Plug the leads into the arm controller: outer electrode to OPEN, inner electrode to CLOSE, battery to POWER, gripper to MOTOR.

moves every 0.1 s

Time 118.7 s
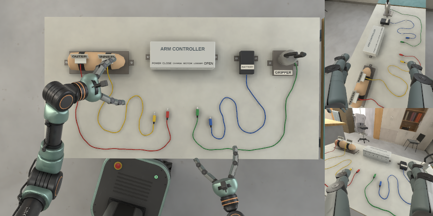C591 R547824202476534591593481532126t500425646i512574647m488574647e549774075 L458801269560576523524510403126t500575645i512426647m488426647e402787185

R499499499 L499499499
B498504502
B494516506
B487531512
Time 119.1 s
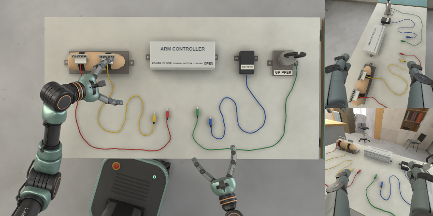C591 R544825202475534590593482533126t500425646i512574647m488574647e547774076 L455801269559577524525511404126t500575645i512426647m488426647e399787185

B482544516
B479551519
B479553520
B480548518
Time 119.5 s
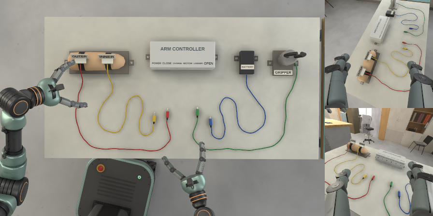C591 R513823205470534589591481538126t500425646i512574647m488574647e528774078 L420801266559576527530510405126t500575645i512426647m488426647e374787180

B485537514
B492520508
hold
hold
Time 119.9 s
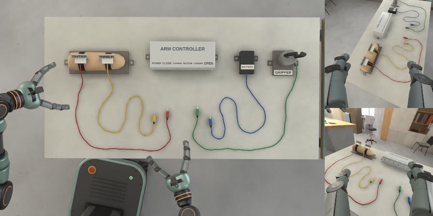C591 R504823205469535588590481539126t500425646i512574647m488574647e517774080 L410801265558576528532510406126t500575645i512426647m488426647e362787177

hold
hold
hold
hold
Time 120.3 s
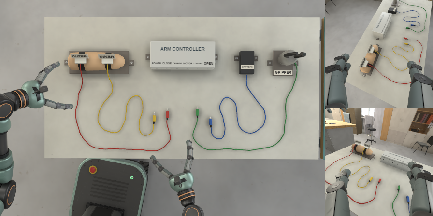C591 R506824205468534588590481540126t500425646i512574647m488574647e518774080 L412801265558576528532510406126t500575645i512426647m488426647e362787177

hold
hold
hold
hold
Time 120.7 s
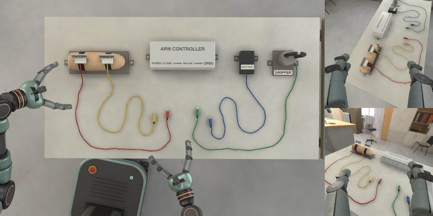C591 R505824205468534588590481539126t500425646i512574647m488574647e518774080 L411801265558576528532510406126t500575645i512426647m488426647e362787177

R492497502499498500500t500503500i500497500m500497500 L500497500
R484494506499496499500t500512500i500489500m500489500 L499495500501500499500
R479492510497496498500i500488500m500488500 L499493501502500499500
R478493513494496496500t500510499i500489499m500489499 L499493502
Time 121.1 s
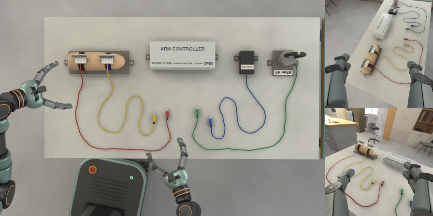C591 R499822209465538586588481544109t500436646i512562647m488562647e515777082 L412799266559576529532512406126t500575645i512426647m488426647e362787177

R482494515493498495500t500507499i500490499m500490499 L500492502502500500500
R492494518492503494500t500506500i500489500m500489500 L501492502502500499500
R501494518492508492500t500506500i500488500m500488500 L502491502502500499500
R509492517493511492500t500506500i500487500m500487500 L501490502502500499500
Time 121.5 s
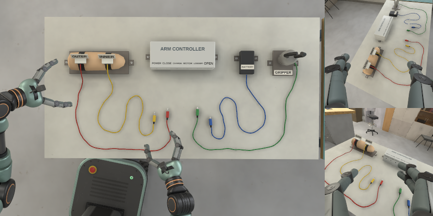C591 R497820216474550583588477542088t500444646i512549647m488549647e509783088 L412796267559574531532514406126t500575645i512426647m488426647e363786178

R513491514495512493500t500508500i500488500m500488500 L501490502503500499500
R515490511497512495500t500508500i500488500m500488500 L500491502
R514491508498511496500t500509500i500488500m500488500 L501492501
R510492506499509497500t500509500i500488500m500488500 L500494500501500500500
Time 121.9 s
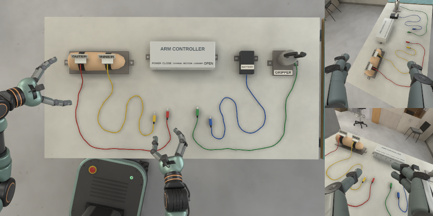C591 R503817221491555583592473528063t500454646i512534647m488534647e505787092 L413793268560573533532516407126t500575645i512426647m488426647e363785179

R507494504500506498500t500509500i500488500m500488500 L500496500
R504496501500503499500t500510500i500489500m500489500 L499498500501500500500
Rt500512500i500495500m500495500
Rt500512500i500496500m500496500 L500499499
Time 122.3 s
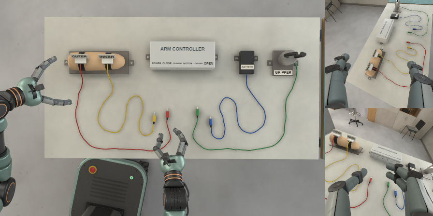C591 R505816222495555583593472525040t500467646i512523647m488523647e504787093 L413792268560573534532517407126t500575645i512426647m488426647e363785179

Rt500512500
Rt500505499i500494499m500494499
Rt500502500i500499500m500499500
Rt500506498i500496499m500496499 L499499498
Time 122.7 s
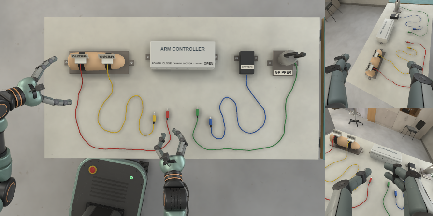C591 R505816222495555583593472525029t500474645i512520646m488520646e504787093 L413792268560573534532517407126t500575645i512426647m488426647e363785179

R498499498t500517494i500489496m500489496 L498498498
Rt500500501i500501500m500501500
Rt500496502i500505501m500505501
Rt500493503
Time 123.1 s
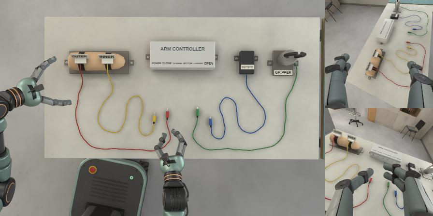C591 R505816221495555583593472525024t500478645i512519646m488519646e504788093 L413792268560573534532517407126t500575645i512426647m488426647e363785179

hold
L500500498
R499503499e498505502 L499503498e499504500
R499508499e498511502 L499508499e499509501
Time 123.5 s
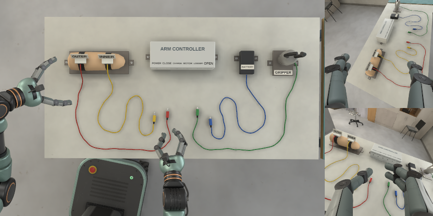C591 R505817221495555583593472525027t500477645i512521646m488521646e504788093 L413793268560573534532517407126t500575645i512426647m488426647e363786179

R499514499e499517502 L499514499e499515501
R500519499e499520501 L500519499e500519501
R500524499e498523501 L500524499e500522499
R500527499e496524501 L500527499e499523499
